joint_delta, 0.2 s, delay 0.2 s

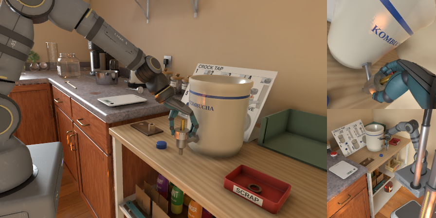R joints -30 18 -22 109 -37 31 73, 530 20 952, 0 -1 -100, 83 -55 1, 37, tips 6 15 104, 22 64 105, 6 66 105. Torso joints 535. Base. Camera 257 -519 1203, 35 89 -28, 93 -35 3

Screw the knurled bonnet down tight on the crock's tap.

R500499498501499501503487t500500500i500501500m501500500 B500500500
